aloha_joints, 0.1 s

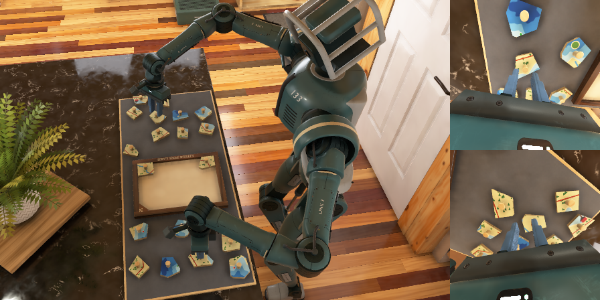R joints 101 25 -116 69 -71 69 -15, 583 -165 77, 5 6 -100, 80 -60 0, 27. L joints 40 74 -38 107 -101 96 28, 401 407 70, 0 0 -100, 3 -100 0, 26. Torso joints 460. Base. Camera 363 1033 1236, -2 -66 -75, -100 1 2
[0.697, 1.289, -0.669, 1.866, -1.762, 1.676, 0.489, 0.24, 1.763, 0.440, -2.030, 1.203, -1.245, 1.210, -0.254, 0.25, 0.460, 0.000, 0.000, 0.000]

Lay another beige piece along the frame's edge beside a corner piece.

[0.697, 1.289, -0.670, 1.866, -1.763, 1.676, 0.489, 0.24, 1.765, 0.545, -2.045, 1.207, -1.258, 1.254, -0.356, 0.25, 0.460, 0.000, 0.000, 0.000]
